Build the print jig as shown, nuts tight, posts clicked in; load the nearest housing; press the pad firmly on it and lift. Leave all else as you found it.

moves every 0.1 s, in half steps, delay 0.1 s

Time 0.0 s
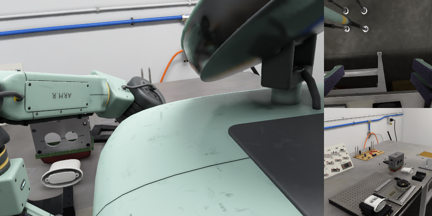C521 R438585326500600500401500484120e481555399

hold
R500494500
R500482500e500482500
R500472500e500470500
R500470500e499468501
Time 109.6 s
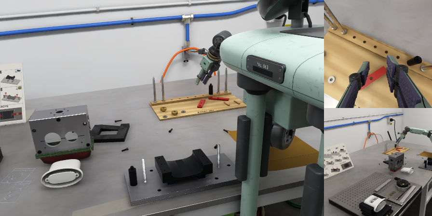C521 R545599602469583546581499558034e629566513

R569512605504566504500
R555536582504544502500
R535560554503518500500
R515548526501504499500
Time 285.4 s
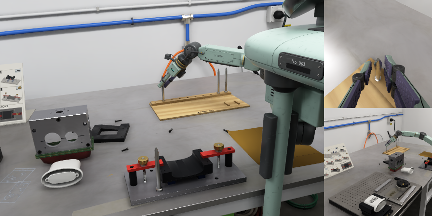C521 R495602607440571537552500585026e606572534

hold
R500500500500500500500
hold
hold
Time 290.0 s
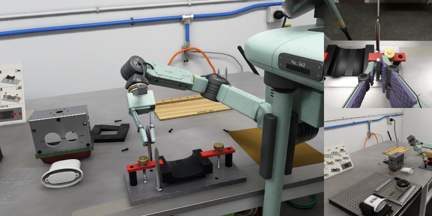C521 R482599445516571431403500477011e546588527

R500514500
R500508500
hold
R500500500
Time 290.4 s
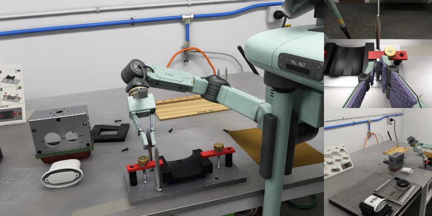C521 R482601445516571431403500477011e547590527

hold
R500500500
R500504500e505500503
R497510500e505500503
R497514500
R500516500
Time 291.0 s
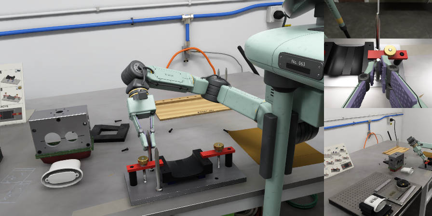C521 R482603445516571431403500477011e547589527

R500518500
R500522500500500500500
R499508499
R499494499
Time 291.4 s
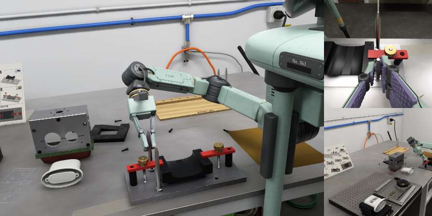C521 R482603445516570430403499477011e547590528

R499492499
hold
hold
R499494499500500500515
R499498499
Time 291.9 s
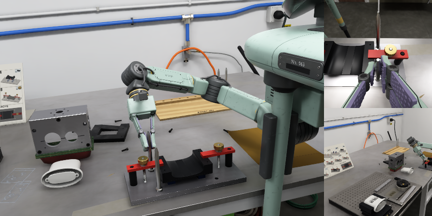C521 R482603445517571431403500477011e547590528

hold
hold
hold
hold
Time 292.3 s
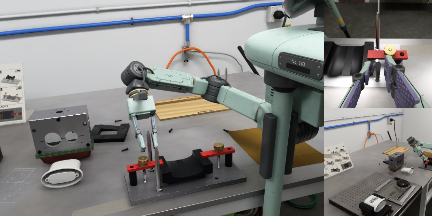C521 R482603445516571431403500477026e547590527

hold
hold
R494478524
R492458545500504500500
R494456551500520500500
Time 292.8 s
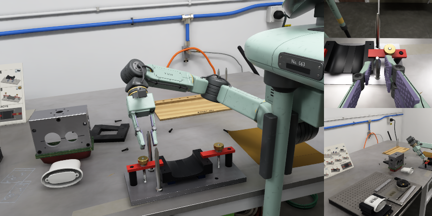C521 R481600448516571431403500477026e547589527

R503470546500540500500
R511482539500556500500
R515490538500566500500
R516494536500570500500e623474530
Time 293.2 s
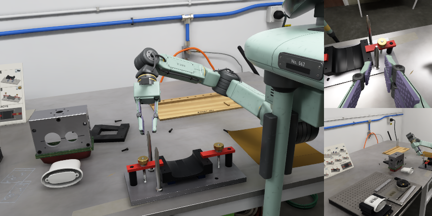C521 R482594457494571430400500508026e559585533

R518494538499572501500e631466520
R519496542499570501500e631460509
R524496551500570500500
R540496577500570500500
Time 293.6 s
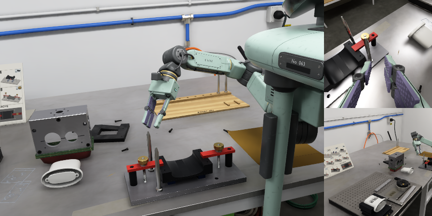C521 R486593465460571441417500556026e585579537

R558496604500570500500
R567498620500568500500
R567500623500568500500
R565502621500566500500
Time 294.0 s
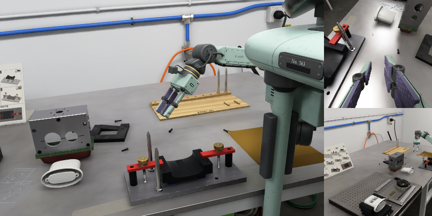C521 R498593487437571468455500589026e618571531

R567502620499566499500
R569500623499568499500
R568500621501568499500e576472426
R568500621501568499500e559484440
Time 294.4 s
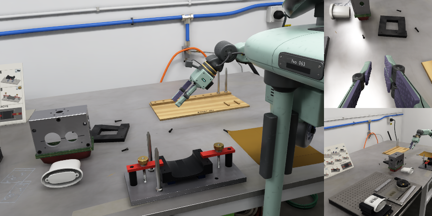C521 R512593513429570501502501600026e643565515

R568500621501566499500e540500461
R568500621501560499500e530500468
R568500621500552500500e524500473
R569500623500546500500e518516490
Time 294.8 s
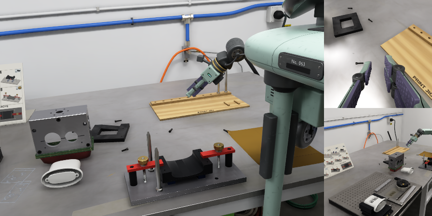C521 R526593538437570532545500589026e653564505

R569500623501542499500e513516496
R570500620501540499500e505500493
R570500620501540499500e502488490
R571500622501542499500e493486498
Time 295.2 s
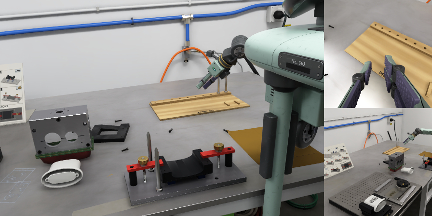C521 R541592563449570549570501572026e656566503

R568500619501542499500e486510520
R568500619500540497500e483516529
R568502619499540499500
R571502622501542499500
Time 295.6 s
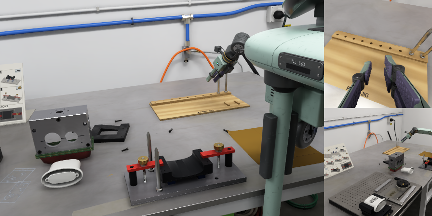C521 R556593588466571561587500548026e654567505

R566504616501538499500
R559528603501530499500
R548550583501520499500
R528542550
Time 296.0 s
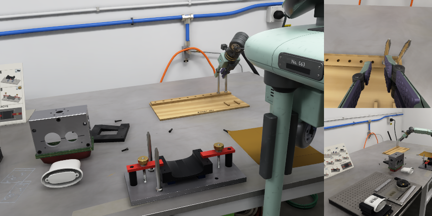C521 R570596610482571568597500526026e649567510

R506516519
hold
R497500500500500500500
R498504504
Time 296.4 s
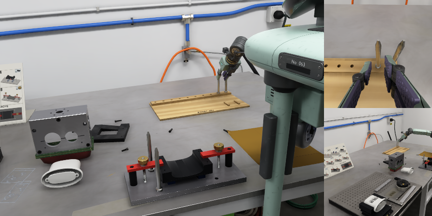C521 R572599615483571569597500524026e648570512

R493506519
R488508535
R486512545
R489512545
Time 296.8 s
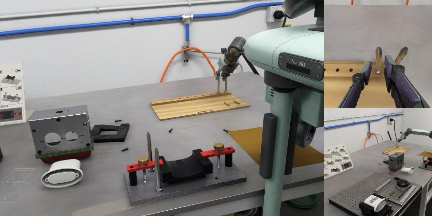C521 R571601620483571568597500523026e646570515

R491508529
R495502512
hold
hold
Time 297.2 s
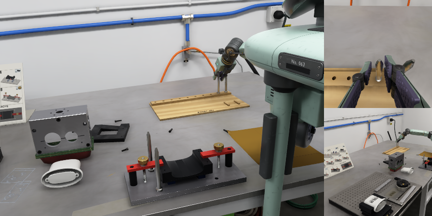C521 R569602625483571568597500523026e642572519

R500500500500500500474
hold
R500500500
hold
hold
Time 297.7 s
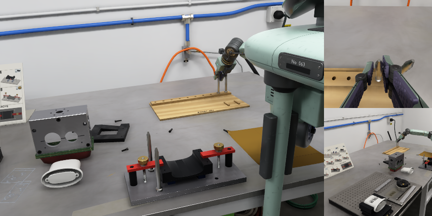C521 R569602625483571569597500523014e642572519

hold
hold
hold
hold
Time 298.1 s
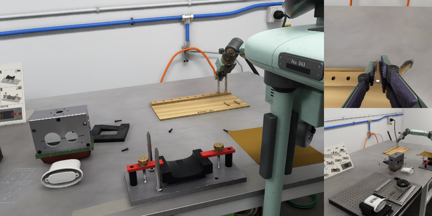C521 R570602625484571569597500523011e642572519

hold
R499478499
R499456499501498501500
R495440491501486501500
R495446483500474500500
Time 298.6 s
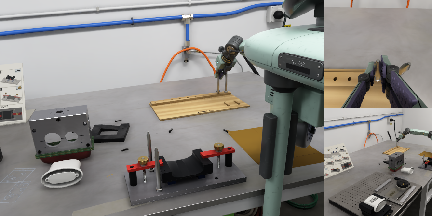C521 R569598625483571569597500524011e641570518

R498464486500478500500
hold
hold
hold
